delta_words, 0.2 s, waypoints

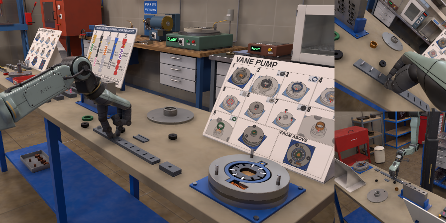R -176 401 1006, 0 100 0, 76 0 64, 1, tips 19 41 149, 21 70 151, 8 52 88, -13 49 78. Base. Camera 430, 0 31 95, 100 0 0

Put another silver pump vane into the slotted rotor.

R right 5 up 16 near 5 cw 2 close 1t501511497i502490497m500500496r500500497 B500500500
